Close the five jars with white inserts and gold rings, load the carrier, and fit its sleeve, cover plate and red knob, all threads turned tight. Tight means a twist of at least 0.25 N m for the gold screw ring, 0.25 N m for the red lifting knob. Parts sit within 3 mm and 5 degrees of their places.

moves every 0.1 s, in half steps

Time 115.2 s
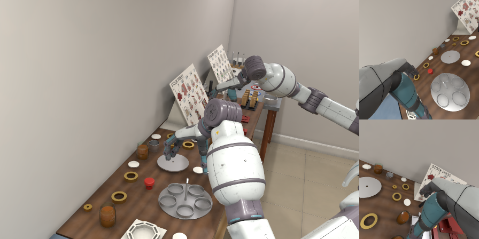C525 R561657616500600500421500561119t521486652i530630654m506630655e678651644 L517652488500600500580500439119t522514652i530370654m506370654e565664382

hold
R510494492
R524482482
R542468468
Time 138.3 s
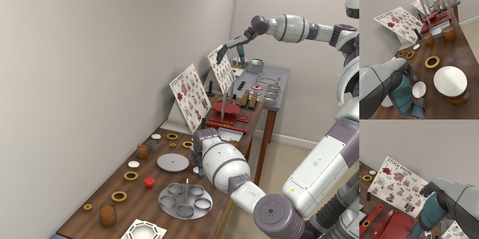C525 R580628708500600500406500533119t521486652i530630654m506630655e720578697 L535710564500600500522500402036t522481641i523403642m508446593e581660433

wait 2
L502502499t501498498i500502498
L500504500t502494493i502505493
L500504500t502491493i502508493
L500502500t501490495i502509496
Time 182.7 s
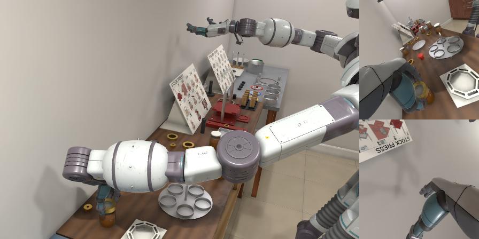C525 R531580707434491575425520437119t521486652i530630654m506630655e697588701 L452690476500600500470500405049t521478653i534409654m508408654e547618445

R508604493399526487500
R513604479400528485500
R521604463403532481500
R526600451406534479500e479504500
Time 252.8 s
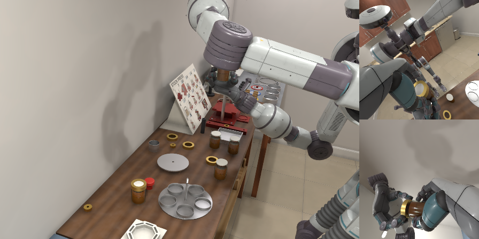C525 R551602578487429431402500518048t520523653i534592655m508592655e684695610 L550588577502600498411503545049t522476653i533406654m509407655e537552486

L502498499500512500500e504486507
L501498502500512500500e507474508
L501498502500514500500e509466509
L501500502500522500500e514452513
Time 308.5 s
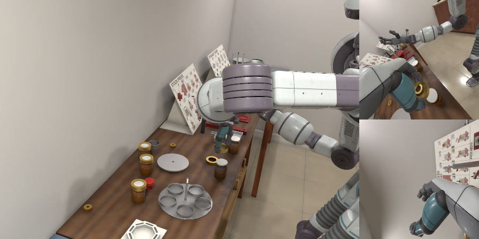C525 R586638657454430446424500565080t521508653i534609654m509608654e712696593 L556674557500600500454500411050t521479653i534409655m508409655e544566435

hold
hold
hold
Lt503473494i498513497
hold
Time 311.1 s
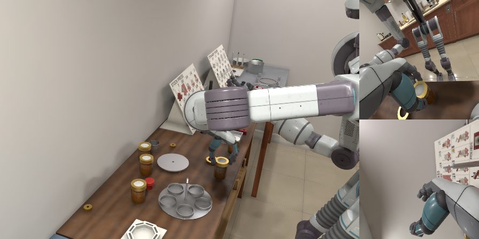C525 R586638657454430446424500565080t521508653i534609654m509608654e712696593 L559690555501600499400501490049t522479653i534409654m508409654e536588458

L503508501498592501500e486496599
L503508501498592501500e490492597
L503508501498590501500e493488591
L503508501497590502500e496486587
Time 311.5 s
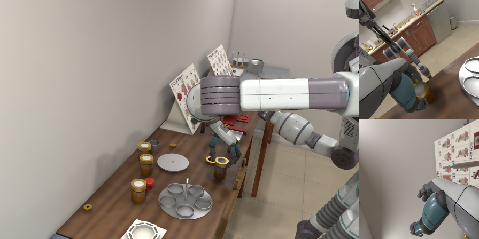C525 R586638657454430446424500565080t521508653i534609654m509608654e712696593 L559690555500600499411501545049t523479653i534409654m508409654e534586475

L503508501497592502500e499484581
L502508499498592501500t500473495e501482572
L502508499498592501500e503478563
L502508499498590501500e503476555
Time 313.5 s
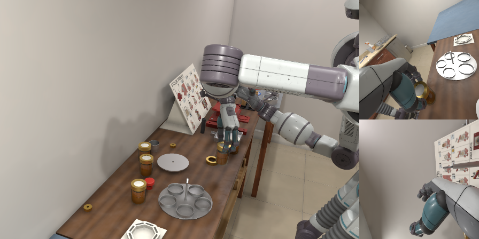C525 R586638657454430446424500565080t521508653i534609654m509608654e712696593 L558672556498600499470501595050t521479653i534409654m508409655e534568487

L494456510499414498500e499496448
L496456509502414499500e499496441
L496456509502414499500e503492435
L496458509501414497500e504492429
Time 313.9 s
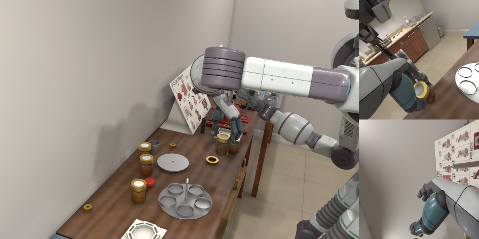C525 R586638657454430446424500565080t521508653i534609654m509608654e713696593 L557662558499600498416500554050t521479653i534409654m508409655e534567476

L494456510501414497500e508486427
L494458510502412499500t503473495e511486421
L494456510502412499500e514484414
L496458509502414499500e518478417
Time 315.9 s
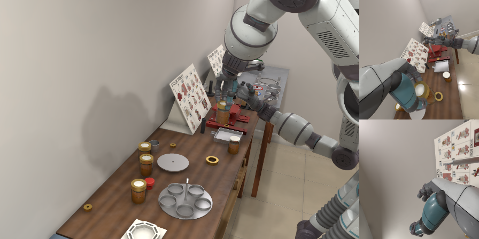C525 R585637654455429446423500564080t521508653i534609654m509608654e712696592 L554629567502600501525501403050t523479653i534408654m508409655e565504451

R490496478500498500500 L496484500500472500500e481542462
R483496461500494500500 L497482504500462500500e470564457
R469488432500492500500 L498468508501442502500e462578460
R459488409500490500500 L498466508500426500500e454584482
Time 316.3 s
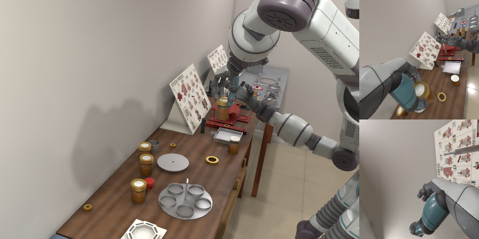C525 R581636645457429444421500561080t521508653i534609654m509608654e712696589 L554625568502600501552500414050t523479653i534408654m508409655e559516442

R454482395500488500500 L496458509501418502500e463548520
R452482389502486499500 L498460508500416500500e482496563
R453484391502488499500 L501458513498414501500e499452592
R453480394500488500500e494500506 L502456515498414501500e512432608
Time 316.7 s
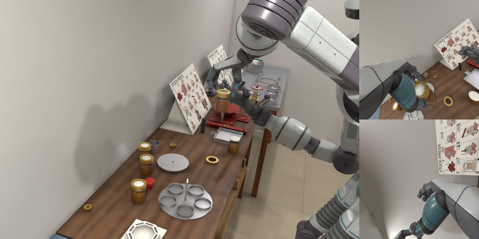C525 R572633625461429441416500555080t521508653i534609654m509608654e709697584 L552618569501600503588501452050t523479653i534408654m508409654e555518451

R452486392500488500500e495500516 L502460515498414501500e517436614
R452486389502486499500 L500460512498416501500e522442609
R452484389502486499500 L497460511497416499500t501473495e526448609
R455486399502488499500 L496462509497414499500e525458603
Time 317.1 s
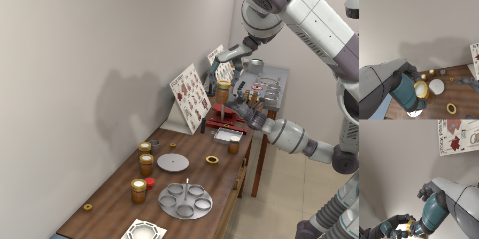C525 R562629600468429438411500546080t521508653i534609654m509608654e706698585 L552608572499600503598501519050t523479653i534408654m508409655e558507472

R464488422502492499500 L500460512497414499500e523468595
R473488444501494497500 L501460513496414497500e523474588
R482476460e489500529 L501460513496416497500e523478579
R485464465e488498543 L500468512497424499500e518486565
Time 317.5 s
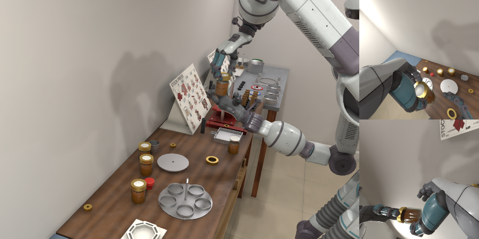C525 R556625586470429436409500542080t521508653i534609654m509608654e701698585 L551600574498600502569500572050t522479653i534409654m508409655e562501489

R481460462e482498537 L500486509497444499500e509496550
R481462462e478500526 L500502504496466497500e502502533
R484466468e478502519
R488474475e484500516
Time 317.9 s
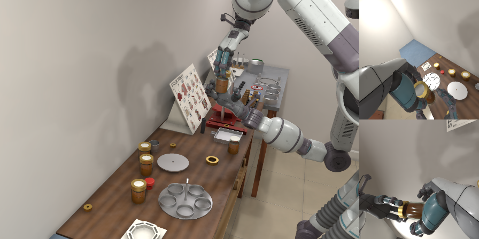C525 R552617579470429436409500542080t521508653i534609654m509608654e697698590 L551599575498600500546501589050t522479653i534409654m508409655e563501496

R494482485e489500513 L502498499
R499488489e493498508
Re498500505 L501500502500500500500
L500498500
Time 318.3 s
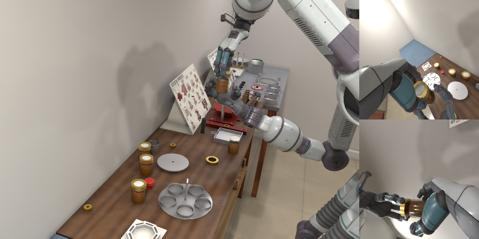C525 R552614576470429436409500542080t521508653i534609654m509608654e695698592 L551599575498600500546501589050t522479653i534409654m508409655e563501496

hold
R500500500
hold
hold
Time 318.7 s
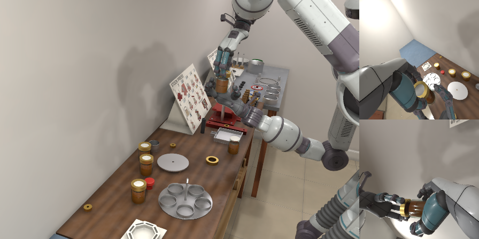C525 R552614576470429436409500542080t521508653i534609654m509608654e695698592 L551599575498600500546501589050t522479653i534409654m508409655e563501496

R498498501t500502500i500498500m500499500
Rt500506500i500494500m500495500 Lt503466492i498516497m500516495
R499498503t500509500i500491500m500492500 Lt503465491i498517497m500517495
R499498503t500511500i500489500m500490500 Lm500517494
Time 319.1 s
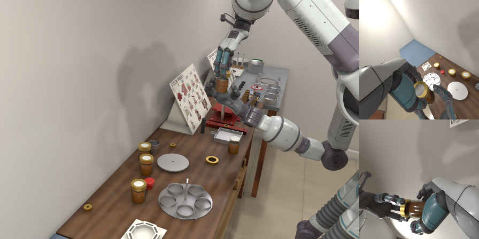C525 R551614577470429436409500542067t521514653i534602654m509602654e695698593 L551599575498600500546501589049t522478653i535409655m508409655e563501496

Rt500511500i500489500m500489500 Lt503464491
Rt500510500i500489500m500489500 L500498500500504500500
Rt500509500i500490500m500489500 L500500500500528500500
Rt501502500i500499500m500498499 L499500498500554500500
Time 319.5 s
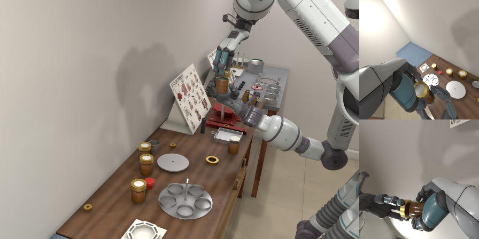C525 R551614577470429436409501542050t521521653i534592655m509593655e695698593 L551599575498600500553501585049t522478653i535409655m508409654e563501495

Rt502516498i499494499m499494498 L498498497501574502500e495498441
Rt503530493i498488497m499488495 L498498497503582501500
Rt503533491i498485497m499485495 L498498497503586501500e489510415
Rt503535490i498481496m499481494 L498500497500586500500
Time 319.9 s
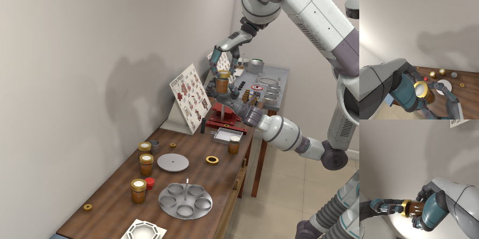C525 R551614577470429436409500542048t521524653i534592654m509593654e695698593 L550599575499600501590501543049t522478653i535409655m508409654e561502481

Rt503534491 L497498499500586500500e487524402
L497500499503586501500
L497500499503588501500e483550391
L496498497503588501500e487554390
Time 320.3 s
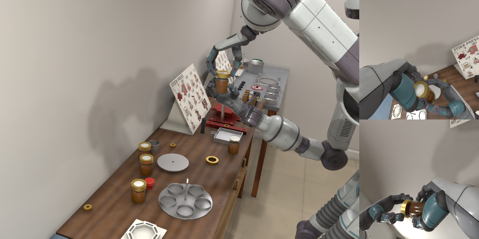C525 R551614577470429436409500542048t520524653i534592654m508593654e695698593 L550599575499600501597501475049t522478653i535409655m508409654e558510461

L497498499502586499500
L498498501502586499500e487566407
L497498502503584498500
L497498502503580498500e493558433
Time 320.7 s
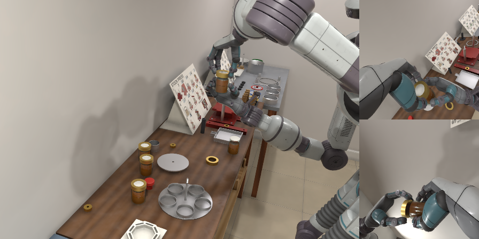C525 R551614577470429436409500542048t520524653i534592654m508593654e695698593 L550599575501600501565500424049t523478653i535409655m508409654e556522442

L497502502503576498500
L497498504502572499500
L499496503502570499500
L499498503502570499500e476562490
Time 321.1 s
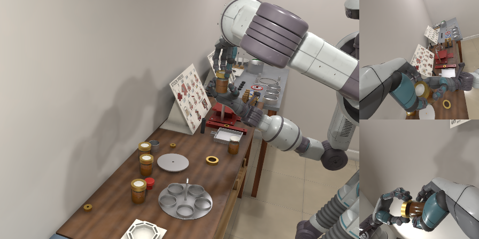C525 R551614577470429436409500542048t520524653i534592654m508593654e695698593 L550599575500600500519500402049t523478653i535409655m508409654e553533435

L498500501503570496500
L498498501501572497500e469566517
L499500503501576497500
L500498504501582497500e464558550
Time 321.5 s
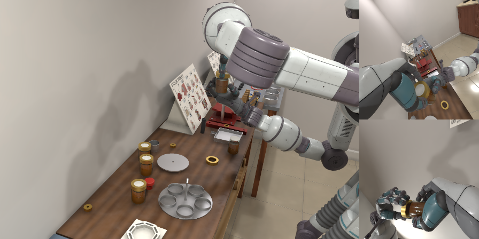C525 R551614577470429436409501542048t520524653i534592654m508593654e695698593 L550599575501600501467501405049t524478653i535408655m508409654e547547438

L500500504499586498500
L502498503499588498500e466540578
L502498503499588498500
L502498503497588499500t500465491i497518496e473524592
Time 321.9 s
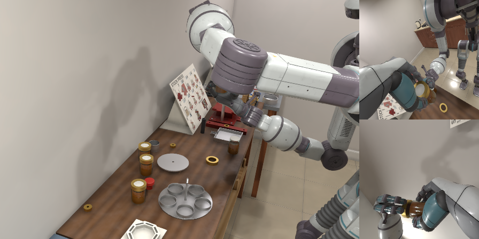C525 R551614577470429436409500542048t520524653i534592654m508593654e695698593 L550599575501600500423501436049t524478653i535408655m508409654e540556452

L504500503497588499500
L504498503497588499500e484508598
Rt505534491m500481495 L504500503497588499500
L503498501498582501500e492500589
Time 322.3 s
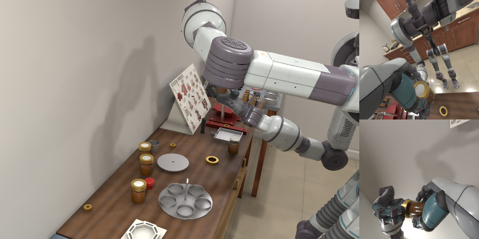C525 R551614577470429436409500542048t520524653i534592654m509593654e695698593 L551599576501600500400501500049t523478653i534408655m508409654e536560470

L503498501497574502500
L503498501497552502500
L501496502497526499500
L500498500e501492511
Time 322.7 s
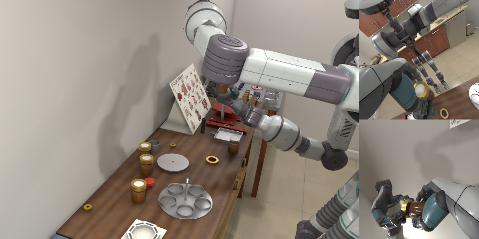C525 R551614577470429436409500542048t521524653i534592654m509593655e695698593 L551599576501600499405501530049t522478653i534408655m508409654e535561481

hold
hold
Rt504533491m499483495
Rt502516497i499491499m500491498
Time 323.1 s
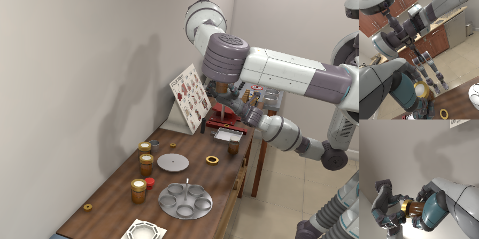C525 R551614577470429436409500542048t521524653i534592654m509593655e695698593 L551599575501600498405502530049t522478653i534408655m508409654e535560481

Rt500499500i500500501m500499500 L500498500501498502500
Ri500501500m500501500 Lt500465491i498518496
L500498500500498500500
Rt500500499i500501500m500501500 L500500500500498500500
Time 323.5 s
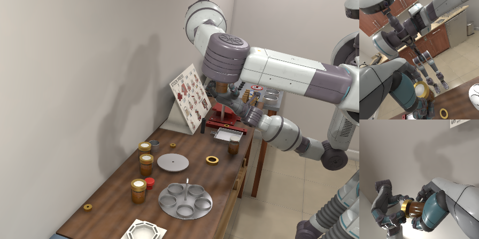C525 R551614577470429436409500542052t521521653i534594655m509595655e695698593 L551599575501600498404501529049t521478653i534409655m508409654e535560481

Rt500499500i500501500m500501500 L500500500500494500500
R500500500t500495500i500505500m500505500 L500498500500472500500
Rt500491500i499509499m500509499 L500498500500446500500e502496451
Rt500490500i499512499m500510499 L499498498500426500500
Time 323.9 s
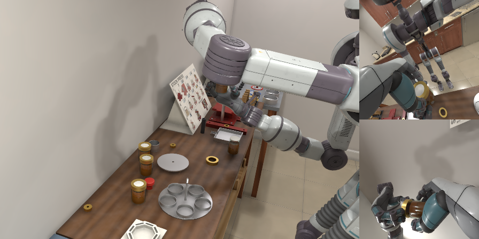C525 R551614577470429436409500542065t521515653i534601654m509601654e695698593 L551600576501600498400501503049t520478653i534409655m508409654e535560476

Ri500508500 L498496497501414502500e510490410
Rt501497500i500503500m500502500 L498498497503410501500e514488401
L499496498504408500500t504465491m501517495
Ri500499500 L500498500503408498500e525478401
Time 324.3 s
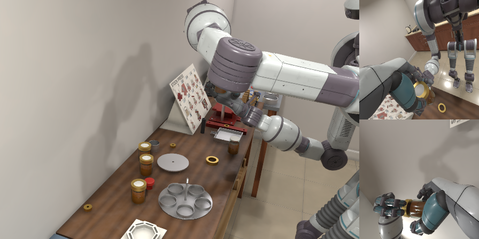C525 R551614577470429436409500542074t521511653i533606654m509605654e695698594 L550600576501600498418500442049t520478653i534409655m508408655e538557457

L499496498502408499500
L499496498503408501500e537454413
L499498498503410501500
L500496500503416501500e538442440
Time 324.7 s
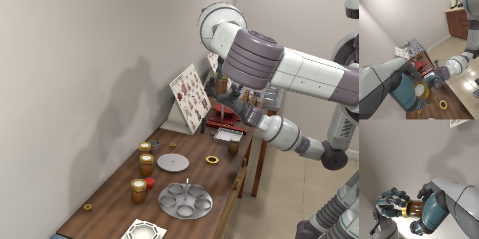C525 R551614577470429436409500542074t522511653i533606654m509605654e695698593 L550600575502600499469499405049t520478653i535409655m509408655e545549441

L500496500503420501500t505465491
L502498499504424503500e538430470
L502496499504428503500
L502496499501430502500e532426500
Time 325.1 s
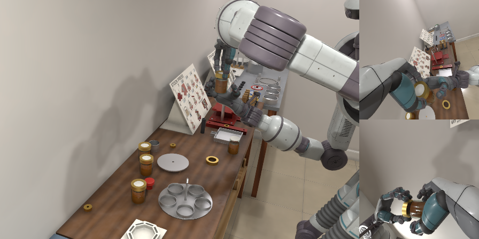C525 R551614577470429436409500542074t522511653i533606654m509605654e695698593 L550600575501600501522500402049t521478653i535409655m509408655e552535435

L500498500501430502500
L500496500499430503500e515448524
L502500499499426503500t505465491e490492535
L500498500499418503500e482496554
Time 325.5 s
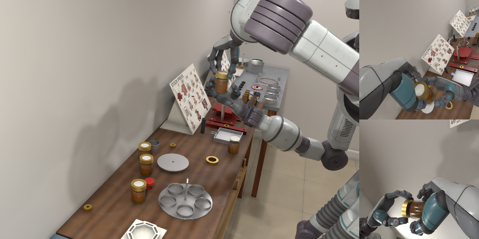C525 R551614577470429436409500542074t522511653i533606654m509605654e695698593 L550600575501600501568500426049t521478653i535409655m509409655e554526439

L500498500499414503500
L501496502499420503500
L504496503499438503500
L503498501498468501500
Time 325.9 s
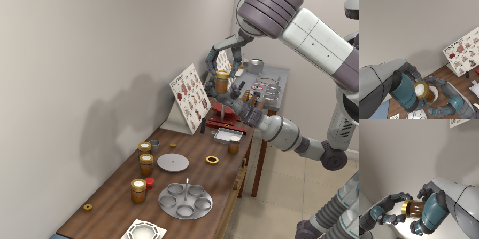C525 R551614577470429436409500542074t522511653i533606654m509605654e695698593 L550600575500600501595501468049t522478653i535409655m509409655e553521453

L499498498498490501500
hold
hold
hold
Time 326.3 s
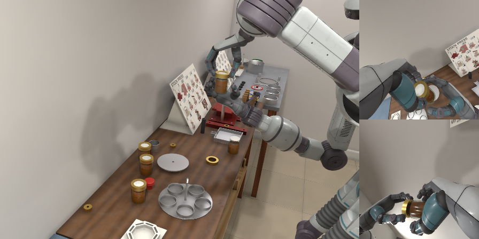C525 R551614577470429436409500542074t522511653i533606654m509605654e695698593 L550600575500600501595501469049t522478653i535409655m509409655e553520455

hold
R502500503 L504498503
Lt505465491
hold
